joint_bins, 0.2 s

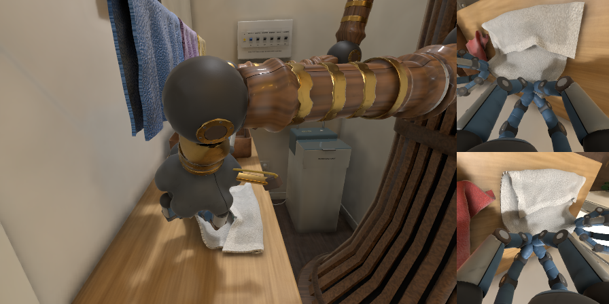R joints -21 5 3 86 31 -71 -37, 601 73 941, 17 57 -80, 60 58 55, 6, tips 0 -14 176, 9 -1 173, 0 11 174, -12 2 175. L joints 18 6 2 84 36 -92 -67, 609 248 941, 17 -57 -80, -61 58 -54, 4, tips 0 14 176, 11 2 173, -1 -9 173, -14 -3 175. Torso joints 667. Base. Camera 534 632 1202, 3 -93 -36, -100 -2 -3

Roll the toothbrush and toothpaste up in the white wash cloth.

125 123 125 139 117 126 139 0 128 128 128 128 128 128 128 128 128 128 128 128 127 120 127 142 122 128 132 0 128 128 128 128 128 128 128 128 128 128 128 128 128 128 128 128
